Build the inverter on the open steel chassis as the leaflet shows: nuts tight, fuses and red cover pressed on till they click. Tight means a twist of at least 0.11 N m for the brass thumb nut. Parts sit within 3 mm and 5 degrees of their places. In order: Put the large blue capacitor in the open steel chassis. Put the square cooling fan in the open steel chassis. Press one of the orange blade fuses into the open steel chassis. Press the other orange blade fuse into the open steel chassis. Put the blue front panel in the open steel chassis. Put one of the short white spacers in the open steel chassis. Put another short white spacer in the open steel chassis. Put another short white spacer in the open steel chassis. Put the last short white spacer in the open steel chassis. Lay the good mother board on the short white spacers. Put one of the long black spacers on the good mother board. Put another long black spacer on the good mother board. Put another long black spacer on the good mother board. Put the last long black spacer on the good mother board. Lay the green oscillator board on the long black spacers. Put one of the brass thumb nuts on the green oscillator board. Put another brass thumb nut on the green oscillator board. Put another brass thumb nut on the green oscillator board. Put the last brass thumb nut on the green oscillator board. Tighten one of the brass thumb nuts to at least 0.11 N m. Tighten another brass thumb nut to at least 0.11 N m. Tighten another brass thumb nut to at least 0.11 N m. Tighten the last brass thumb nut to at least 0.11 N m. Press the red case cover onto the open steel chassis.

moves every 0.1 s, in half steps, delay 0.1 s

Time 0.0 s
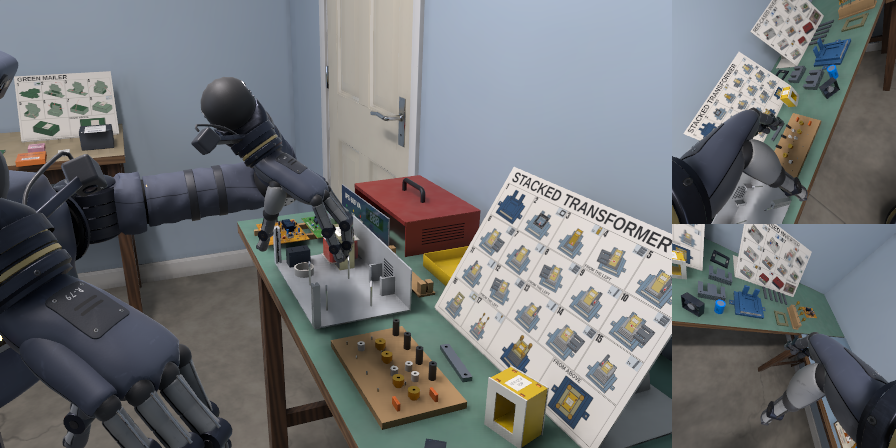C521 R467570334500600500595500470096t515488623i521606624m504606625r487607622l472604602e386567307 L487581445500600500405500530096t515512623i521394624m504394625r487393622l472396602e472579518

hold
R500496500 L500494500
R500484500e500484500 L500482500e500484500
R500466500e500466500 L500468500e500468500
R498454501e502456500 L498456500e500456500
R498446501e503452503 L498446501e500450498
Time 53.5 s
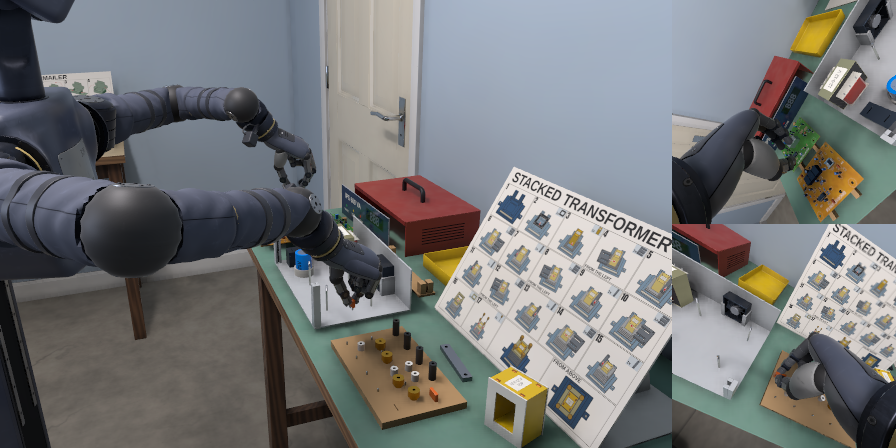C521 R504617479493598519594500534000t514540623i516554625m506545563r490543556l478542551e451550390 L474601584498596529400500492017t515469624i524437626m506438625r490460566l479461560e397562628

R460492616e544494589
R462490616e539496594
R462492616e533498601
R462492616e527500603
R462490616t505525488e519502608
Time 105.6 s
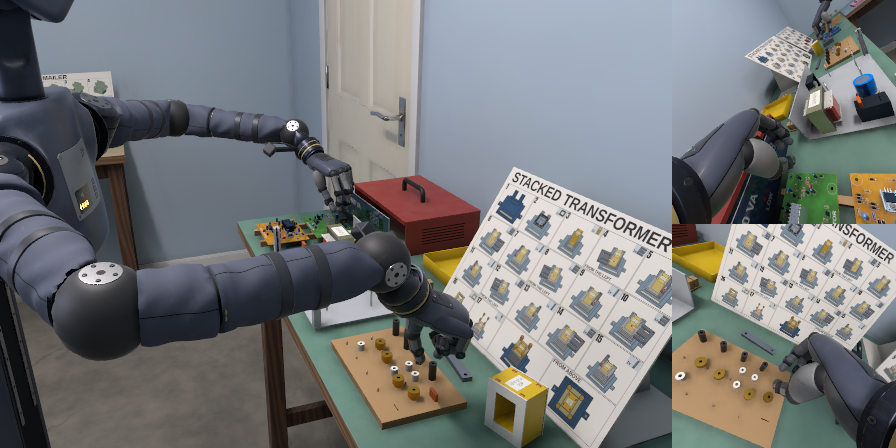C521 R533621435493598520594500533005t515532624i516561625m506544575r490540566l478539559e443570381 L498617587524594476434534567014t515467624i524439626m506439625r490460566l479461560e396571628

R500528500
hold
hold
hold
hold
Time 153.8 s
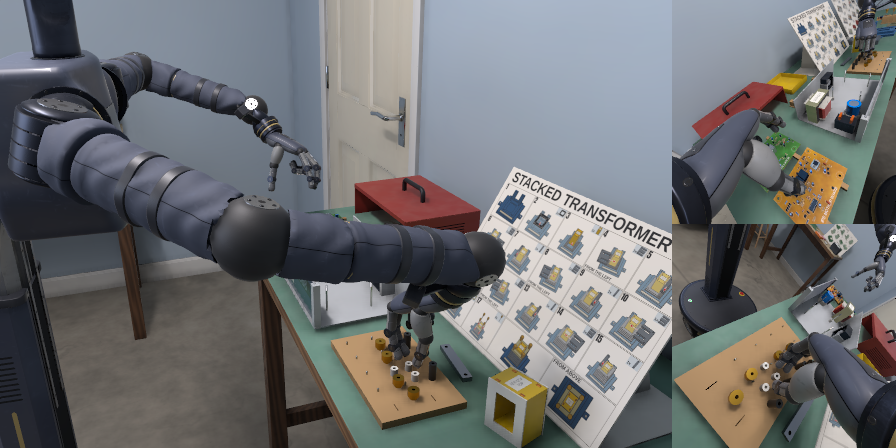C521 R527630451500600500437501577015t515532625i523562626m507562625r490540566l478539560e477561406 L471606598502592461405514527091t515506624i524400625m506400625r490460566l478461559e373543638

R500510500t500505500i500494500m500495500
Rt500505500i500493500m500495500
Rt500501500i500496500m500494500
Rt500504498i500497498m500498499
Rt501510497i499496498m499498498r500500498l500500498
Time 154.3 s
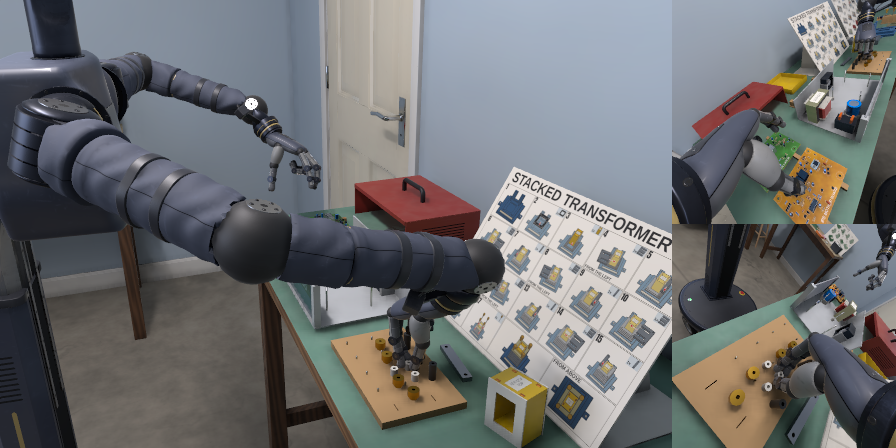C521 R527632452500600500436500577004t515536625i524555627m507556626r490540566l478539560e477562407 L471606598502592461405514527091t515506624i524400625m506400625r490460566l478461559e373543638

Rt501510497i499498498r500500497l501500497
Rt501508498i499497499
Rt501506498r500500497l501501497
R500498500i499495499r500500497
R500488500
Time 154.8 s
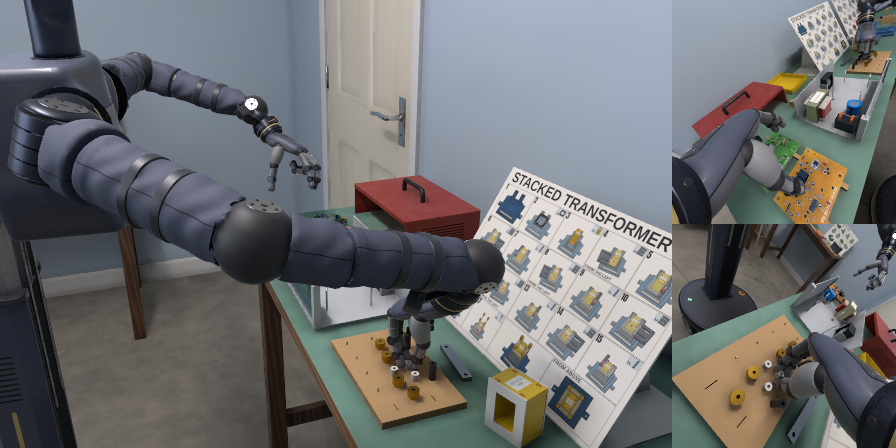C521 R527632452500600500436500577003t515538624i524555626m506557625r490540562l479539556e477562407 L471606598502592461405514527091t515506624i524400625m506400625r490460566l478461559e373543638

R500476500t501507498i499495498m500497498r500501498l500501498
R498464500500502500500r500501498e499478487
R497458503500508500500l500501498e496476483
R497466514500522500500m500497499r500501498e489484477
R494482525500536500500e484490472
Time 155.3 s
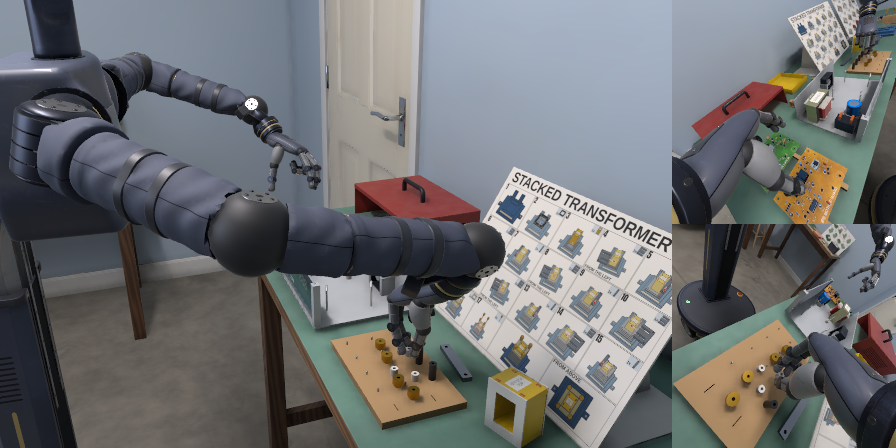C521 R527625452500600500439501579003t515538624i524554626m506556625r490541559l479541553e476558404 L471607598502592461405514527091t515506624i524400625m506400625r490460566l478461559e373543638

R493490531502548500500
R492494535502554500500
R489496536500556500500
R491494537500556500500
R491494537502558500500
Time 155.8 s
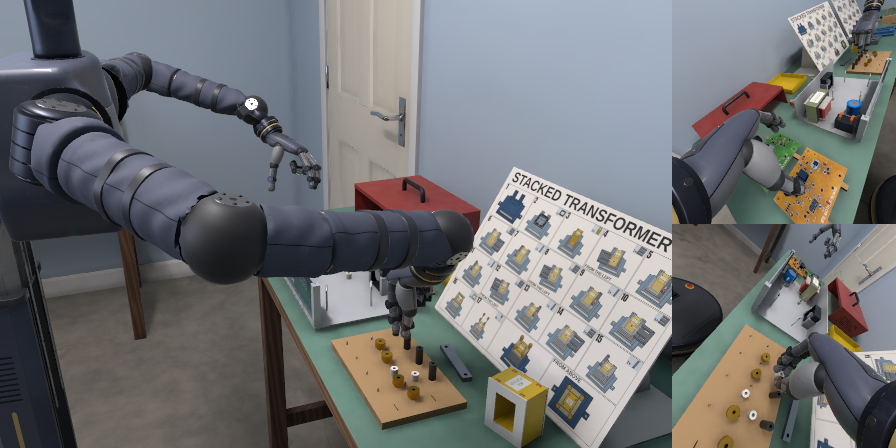C521 R525622460500600499479501598003t515538624i524554626m506556625r490542558l479541552e470556395 L471606598502592461405514527091t515506624i524400625m506400625r490460566l478461559e373543638

R491496537502558499500e485480478
R489496536500556498500
R489494536500556500500
R490496535500556500500
R492496535500556500500
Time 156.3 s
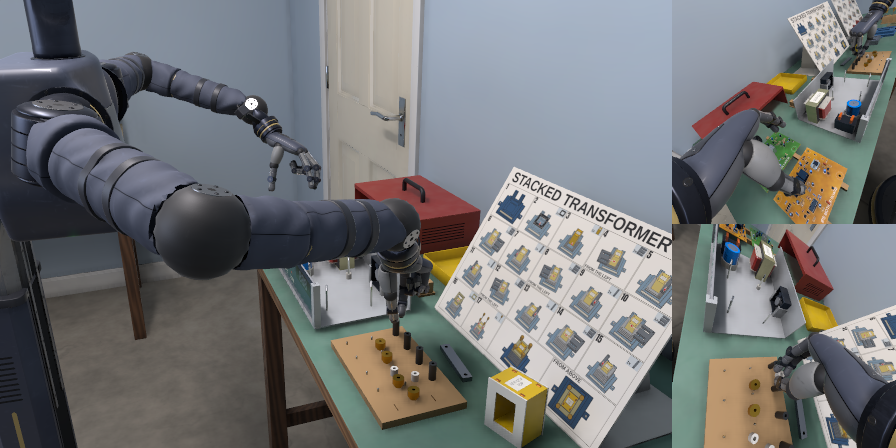C521 R522620471500600499532501595003t515538624i524554626m506556625r490542558l479541552e467551390 L471606598502592461405514527091t515506624i524400625m506400625r490460566l478461559e373543638

R491496537502556500500e504512507
R491496537502558500500
R492496535500558500500
R493492537500558500500
R493494537500558500500
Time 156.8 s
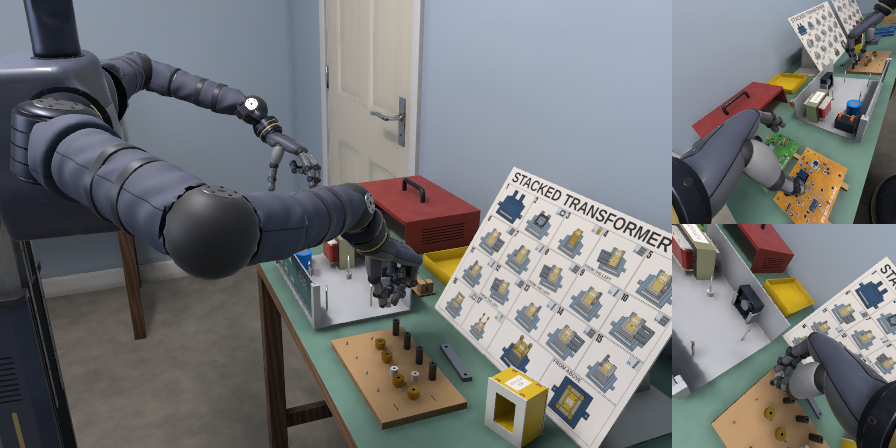C521 R520619481499600500576501565003t515538624i524554626m506556625r490542558l479541552e469553393 L471606598502592461405514527091t515506624i524400625m506400625r490460566l478461559e373543638

R491496537500558498500
R491496537500558500500
R491494537498558500500e538518571
R491496537498558500500e539514579
R491496537500558500500e534514582
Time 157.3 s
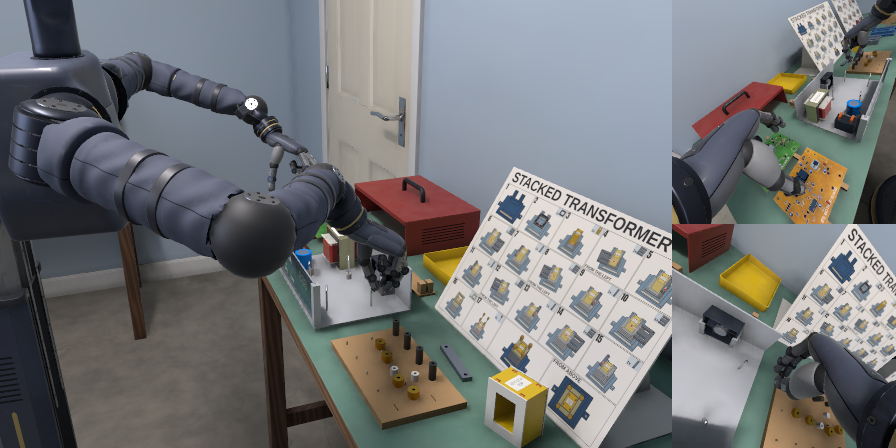C521 R518618491500600500599500515003t515538624i524554626m506556625r490542558l479541552e478559407 L471607598502592461405514527091t515506624i524400625m506400625r490460566l478461559e373543638

R491496537500558502500e531508586
R489498536498556501500e526506587
R492496533498550500500e518510578
R493496529500542500500e511512566
R493504519500530500500
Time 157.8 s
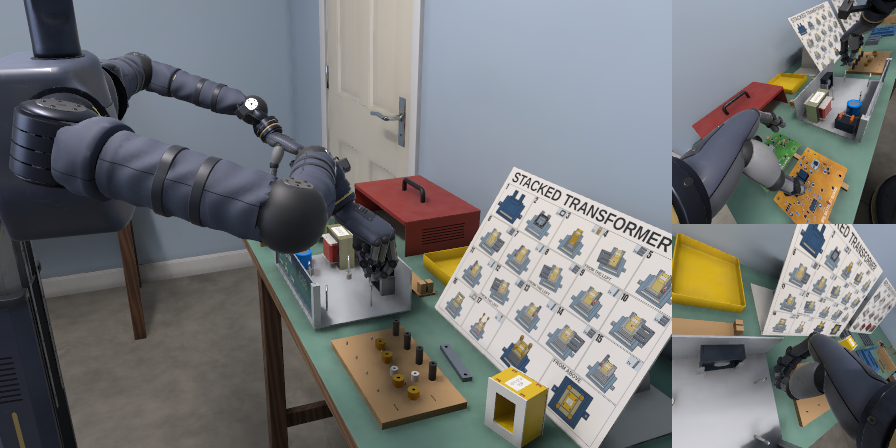C521 R515617501500600500593500463003t515538624i524554626m506556625r490542558l479541552e485562429 L471607598502592461405514527091t515506624i524400625m506400625r490460566l478461559e373543638

R496514509500518500500
R499512504
hold
R500500500498500500500
hold
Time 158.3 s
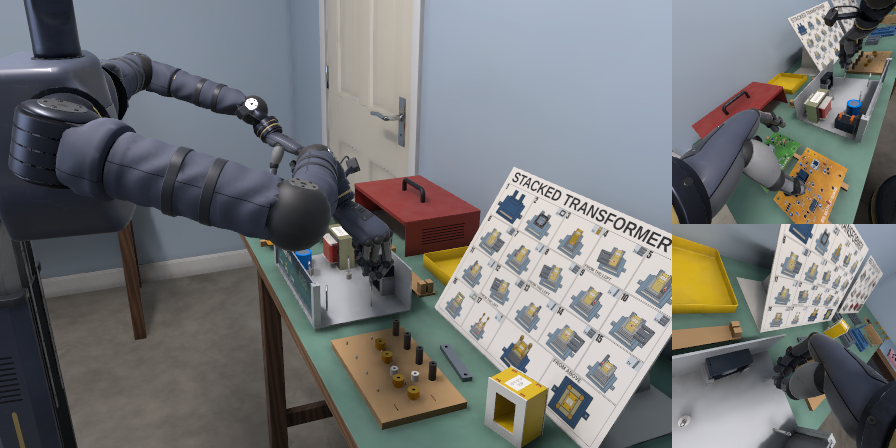C521 R515618504500600501586500449003t515538624i524554626m506556625r490542558l479541552e486565436 L471606598502592461405514527091t515506624i524400625m506400625r490460566l478461559e373543638

hold
hold
hold
R500504500
R499508504
R499510504
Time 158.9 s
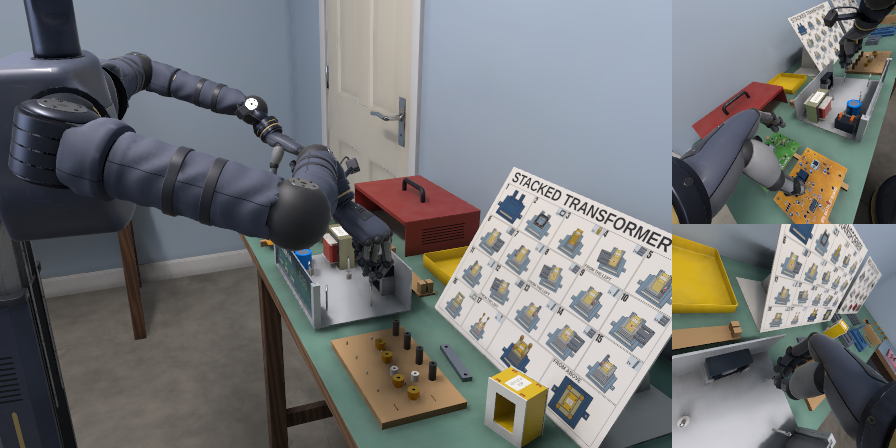C521 R515619504500600500586500449003t515538624i524554626m506556625r490542558l479541552e486565437 L471606598502592461405514527091t515506624i524400625m506400625r490460566l478461559e373543638

R500508502
hold
R498502500
hold
hold
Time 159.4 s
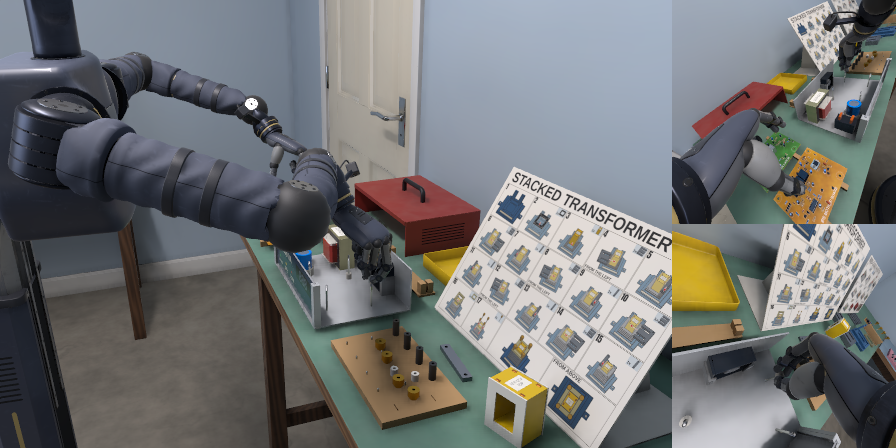C521 R514620504500600500586500449003t515538624i524554626m506556625r490542558l479541552e486566437 L471606598502592461405514527091t515506624i524400625m506400625r490460566l478461559e373543638

R500516500
R500534500
R500544500
R500544500
R500536500
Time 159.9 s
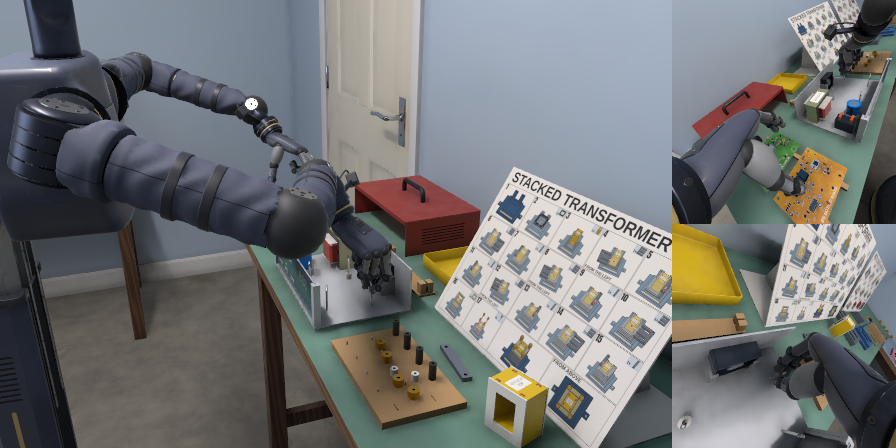C521 R514627504500600500586500449003t515538624i524554625m506556625r490542558l479541552e485569438 L471607598502592461405514527091t515506624i524400625m506400625r490460566l478461559e373543638

R500524500e498506501
R500514500
R500504500
hold
hold
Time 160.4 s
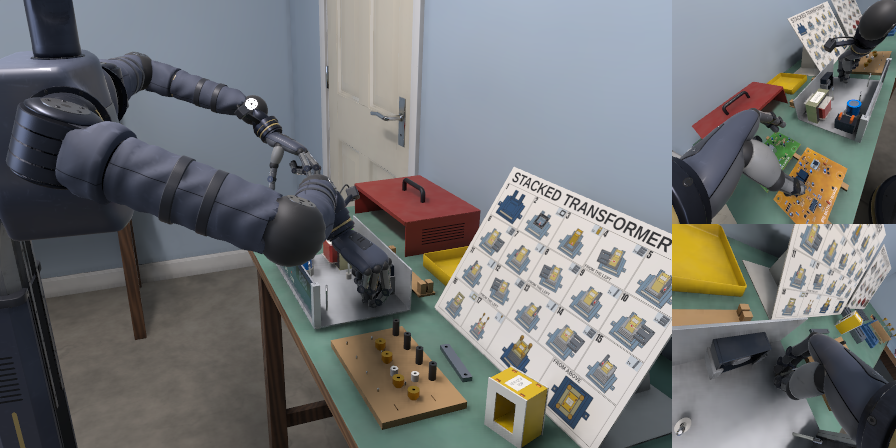C521 R514633504500600500586500449003t515538624i524554625m506557625r490542558l479541552e484571438 L471607598502592461405514527091t515506624i524400625m506400625r490460566l478461559e373543638

R500500500502498500500t501504499i499498499m500498499
Rt500501500i500500501m500499500
R500498500500498500500t500498500i500502500m500502500
Rt500497500i500502500m500503500
R500500500t500496500i500504499m500504500
Rt500496500i500506500m500504500r500500502l500500502
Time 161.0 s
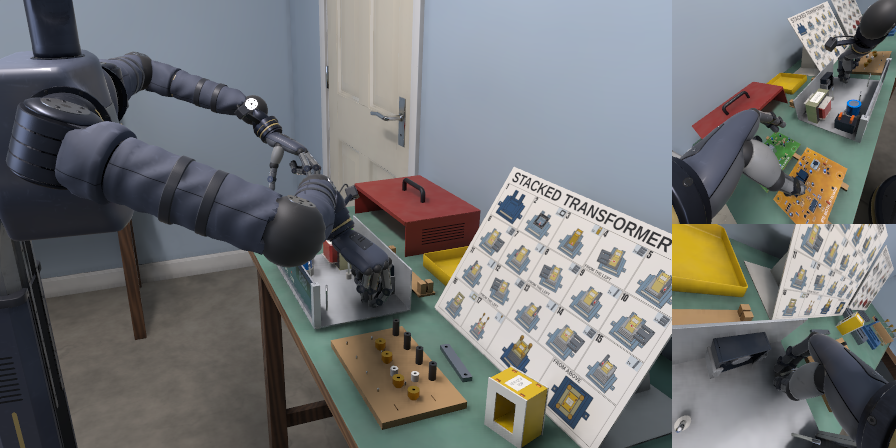C521 R514633504500600500587500450007t515536625i524556626m506559625r490542558l479541552e484571438 L471606598502592461405514527091t515506624i524400625m506400625r490460566l478461559e373543638

Rm500502500l500500503
Rr500497504l500500503
R500496498t501497500i500503500m500503500r500497504l501498503
R500478500t501495500i500504500m500504500l501498503
R501460496500498500500r500500502l500499503
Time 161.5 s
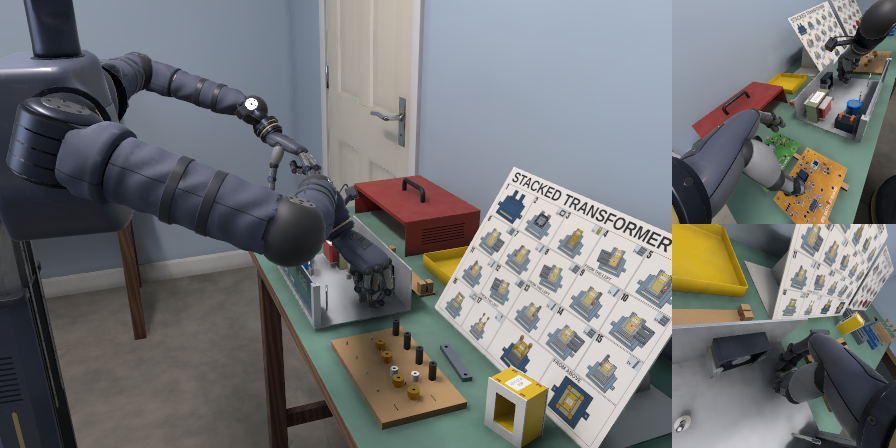C521 R514632504500600500587500450016t515531625i524562626m506562625r490539562l478541556e484571438 L471607598502592461405514527091t515506624i524400625m506400625r490460566l478461559e373543638

R503452470500486500500r500500502
R506454440500472500500m500501500l500500502e498458415
R511472410500458502500r500501501e482454378
R514492390500448502500r500501501e457464354
R514500380500442500500e434464346
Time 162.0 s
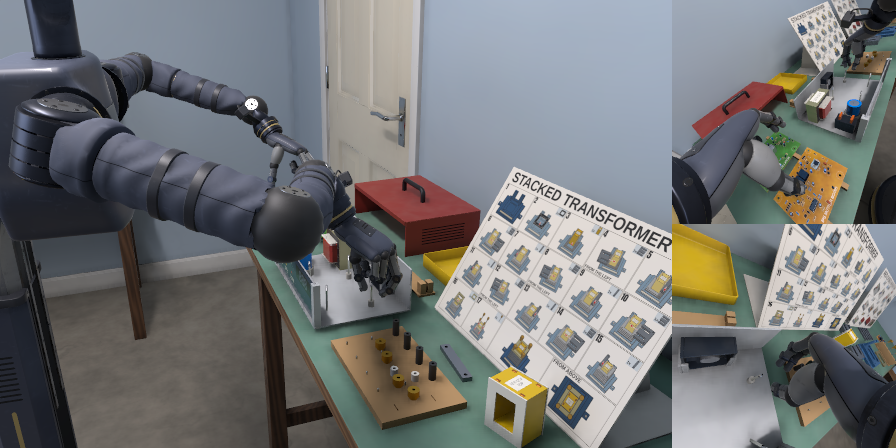C521 R516622493500600500595500469024t515527625i524566626m506566625r490539565l478539560e483563420 L471607598502592460405514527091t515506624i524400625m506400625r490460566l478461559e373543638

R514500380500442500500e419462357
R514498382502444500500r500500501e409462375
R513500386502444500500e406462395
R513504396500450500500
R512512415500460500500
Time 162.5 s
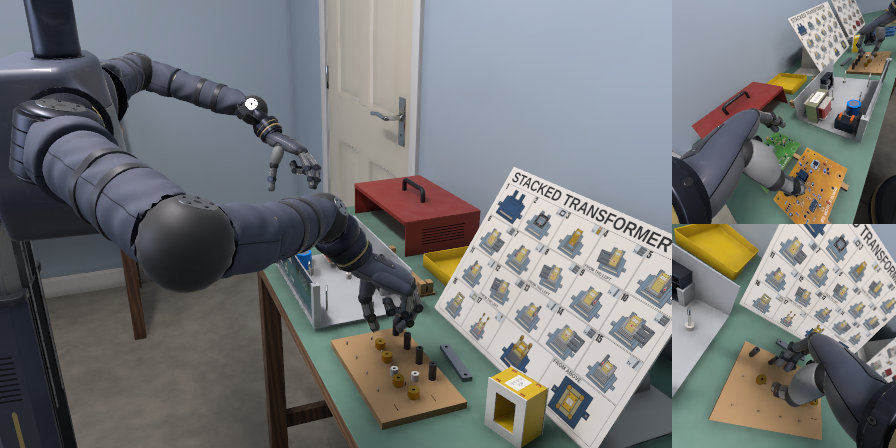C521 R519622460500600500597500522024t515527625i524566626m506566625r490540566l479539560e461552384 L471606598502592460405514527091t515506624i524400625m506400625r490460566l478461559e373543638

R508526450502476500500
R504536484
R500526500500498500500
hold
hold
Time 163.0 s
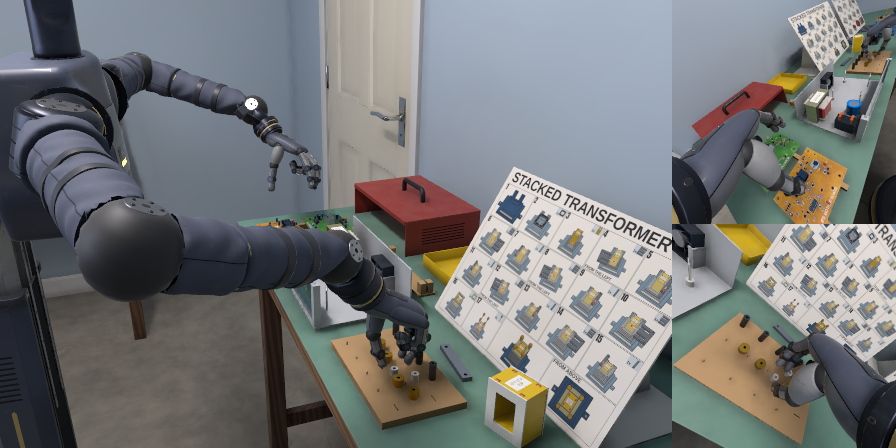C521 R521628448499600500591500541024t515527625i524566626m506566625r490540566l479539560e453551378 L471607598502592461405514527091t515506624i524400625m506400625r490460566l478461559e373543638

hold
hold
hold
hold
R500508500t500506500i500494500m500495500
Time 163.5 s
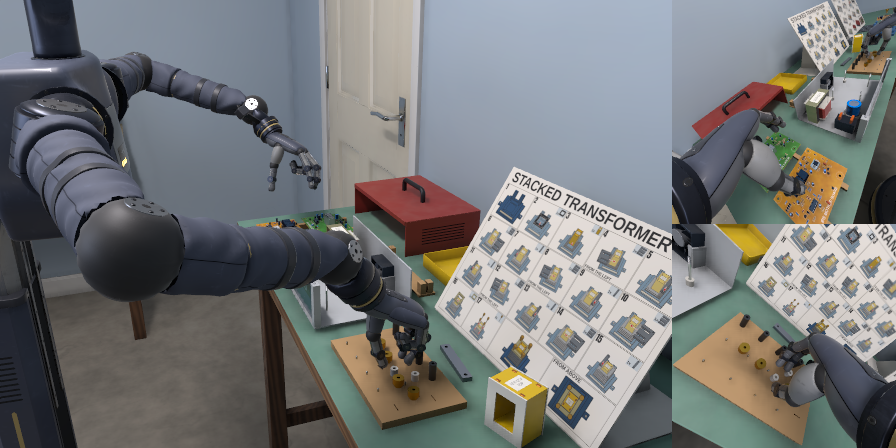C521 R521628448500600500591500541024t515527625i524566626m506566625r490540566l479539560e453551378 L471607598502592461405514527091t515506624i524400625m506400625r490460566l478461559e373543638

R500516500
R500518498i500493500m500495500
R500516498t500505500i500493500m500495500
R500510500t500505500i500493500m500495500
Rt500505500i500493499m500495500
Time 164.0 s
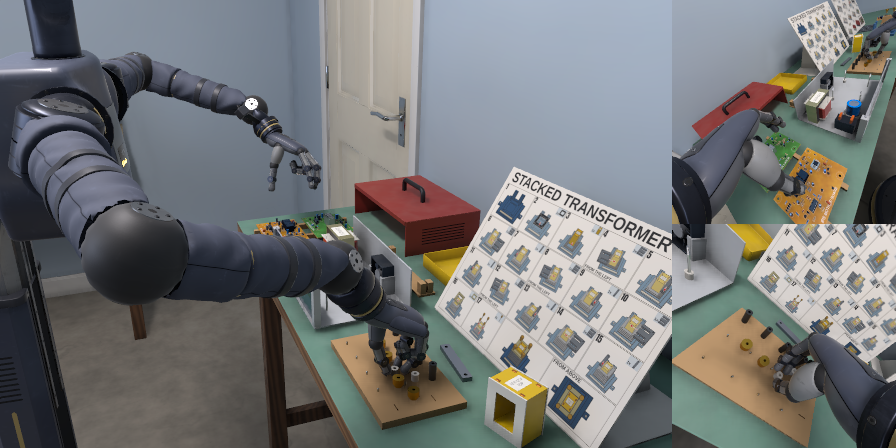C521 R521632448500600500591500541008t515534625i524557626m506559625r490540566l479539560e453552379 L471607598502592461405514527091t515506624i524400625m506400625r490460566l478461559e373543638

Rt500505500m500495500
Rt500504499i499497499m500499499
Rt500508497i498496499m500497498r500500498l500500498
Rr500500497l501500497
Ri499496499m500495498r500500497
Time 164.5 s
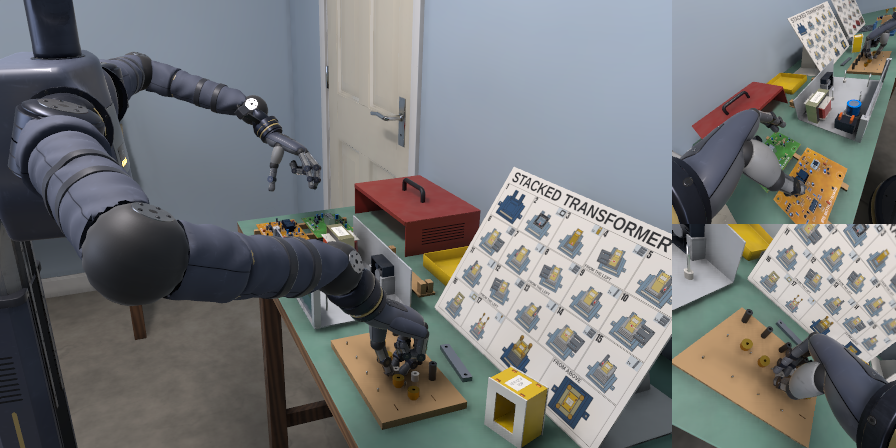C521 R521632448500600500591500541003t515537625i524552626m506557626r490540565l478539559e453553379 L471606598502592461405514527091t515506624i524400625m506400625r490460566l478461559e373543638

Rt500506498r500500497l501500497
R500498500i500497499r500500497
R500488500r500501498
R500476502l500501499
R500464500
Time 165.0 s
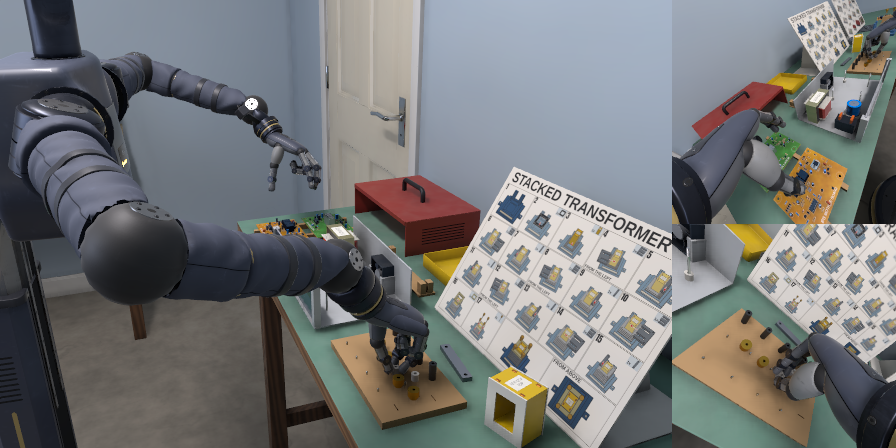C521 R521630448500600500591500541002t515537624i524552626m506557625r491540561l479539555e453552379 L471607598502592461405514527091t515506624i524400625m506400625r490460566l478461559e373543638

R498456501r499501499l500501499
R489444520500492500500
R480440542500482500500
R466460572500472500500e523490516
R454486598500462500500e540500530
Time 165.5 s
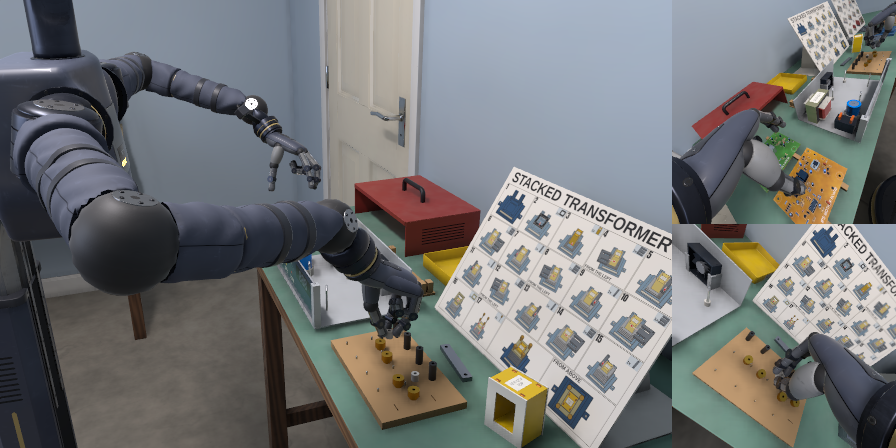C521 R518617455500600500587500549002t515537624i524551626m506557625r490541560l479541554e452549377 L471606598502592461405514527091t515506624i524400625m506400625r490460566l478461559e373543638

R451498610500458500500e548508538
R449502609500458502500e553506544
R450502607500458500500
R448500607500460500500
R448500607500460500500
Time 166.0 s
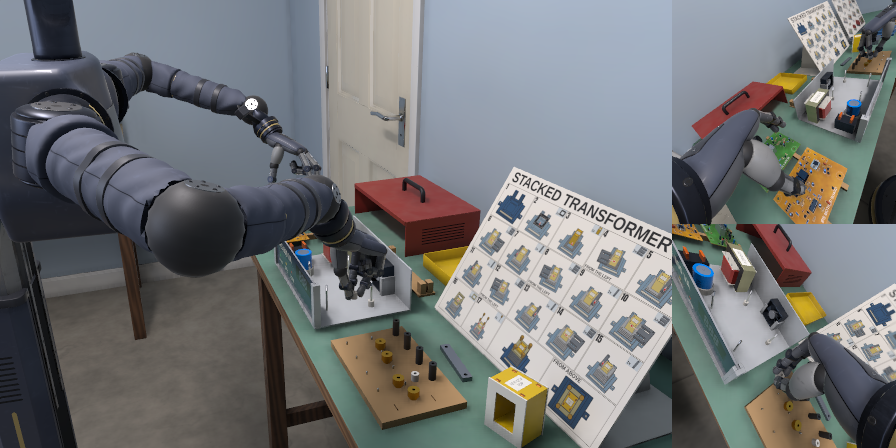C521 R504616485500600499561500579002t515537624i524551626m506557625r490541560l479541554e465550388 L471607598502592461405514527091t515506624i524400625m506400625r490460566l478461559e373544638

R450500607502458500500
R450500607502458500500e554502585
R450498607500458500500
R453498600500462500500t501507498
R456500588502466500500t502506498
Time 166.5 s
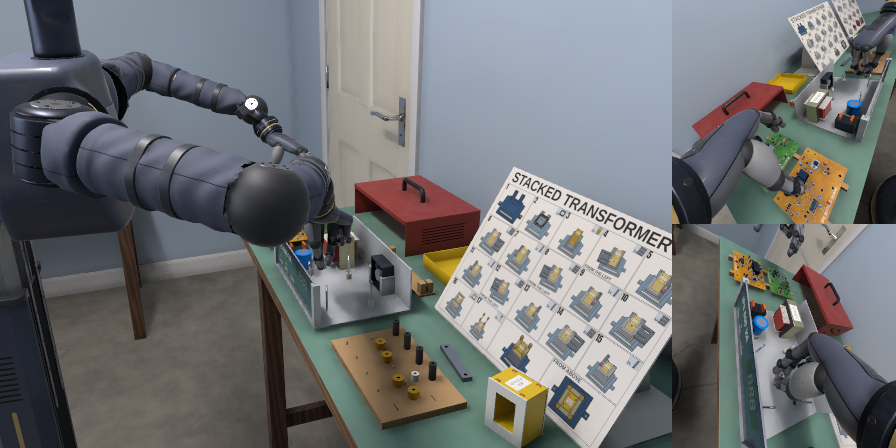C521 R490616514500600499525501597002t515537624i524551626m506557625r490541560l479541554e481552410 L471607598502592461405514527091t515506624i524400625m506400625r490460566l478461559e373543638

R469508560502476500500t502507498m500495498r500501499
R484514533502488500500t501506498
R495510511500494500500
R498502501500498500500i499498499
hold
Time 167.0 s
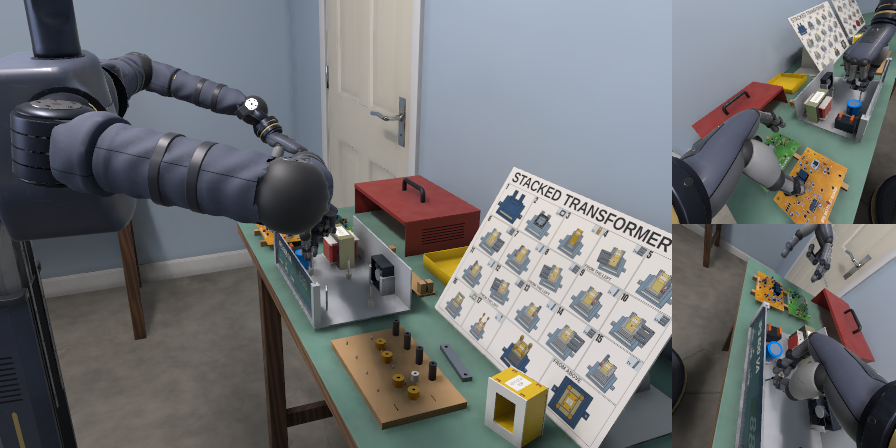C521 R485618526500600499509501600002t516537624i524552626m506556625r490542559l479541554e486554424 L471607598502592461405514527091t515506624i524400625m506400625r490460566l478461559e373543638

hold
hold
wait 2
R499504498
R497508497
R497510497
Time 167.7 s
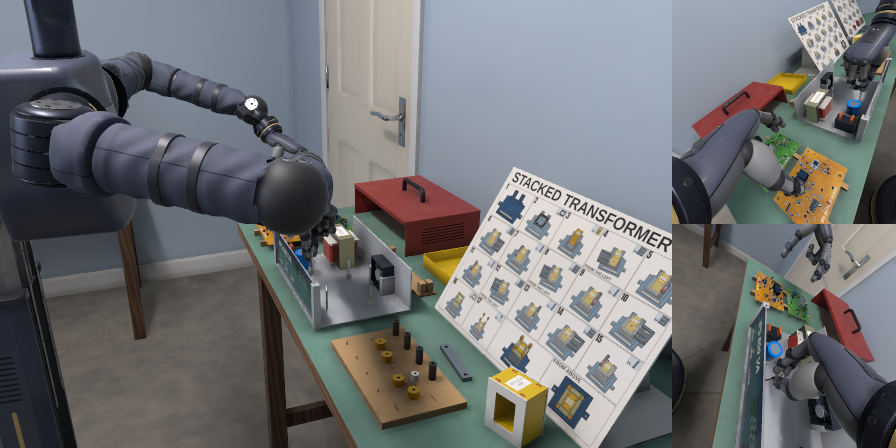C521 R484619526500600500510500600002t516537624i524552626m506556625r490542559l479541554e486554424 L471606598502592461405514527091t515506624i524400625m506400625r490460566l478461559e373543638

R499508498
hold
R500502500
hold
hold
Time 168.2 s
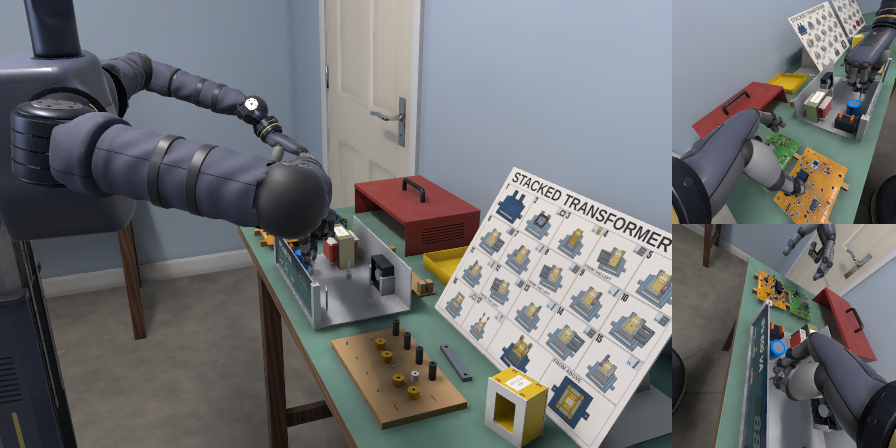C521 R484620526500600500510500600002t516537624i524552626m506556625r490542559l479541554e485555424 L471607598502592461405514527091t515506624i524400625m506400625r490460566l478461559e373543638

R500516498505500503500e498506493
R501534496510500509500
R503544497514500512500
R503546497514500512500t499506499
R503538497511500507500
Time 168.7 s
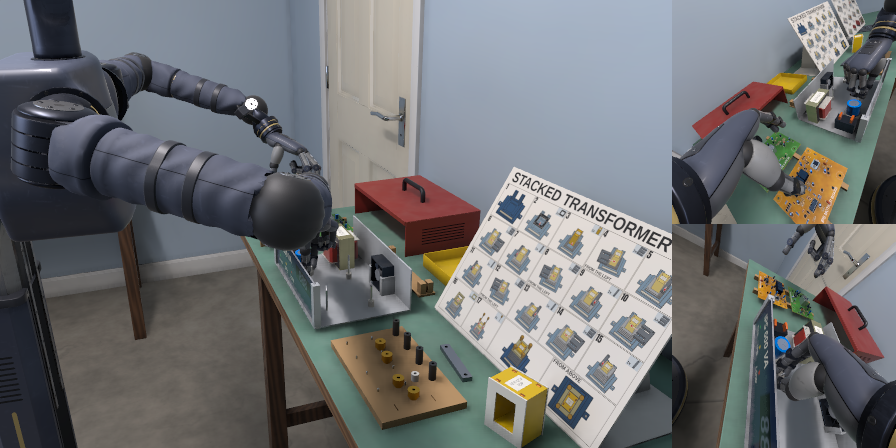C521 R484627526495600506510495599002t516537624i524552626m506556625r490542559l479541554e484559421 L471607598502592461405514527091t515506624i524400625m506400625r490460566l478461559e373543638

R500526498505500503500
R500512500
hold
hold
R500500500500498500500t500505499i500499500m500497499
